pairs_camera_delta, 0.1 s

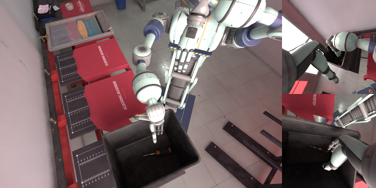R 74 216 773, 6 95 32, 19 -33 93, 55, tips 15 12 124, 21 82 125, 4 81 125, -13 82 121. L 165 -147 636, 2 54 84, 36 -79 49, 96, tips 15 12 123, 21 -106 124, 4 -106 125, -13 -107 122. Camera 1067, -2 -54 -84

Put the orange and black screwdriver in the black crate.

R: position x=-14 y=-34 z=-41 rotation rx=-0.3 ry=+0.7 rz=-0.5 grip=+10 thumb thumb_x=+0 thumb_y=-6 thumb_z=+0 index index_x=+0 index_y=+7 index_z=+0 middle middle_x=+0 middle_y=+7 middle_z=+0 ring ring_x=+0 ring_y=+6 ring_z=+0 | L: position x=+0 y=+0 z=+0 rotation rx=+0.0 ry=+0.0 rz=+0.0
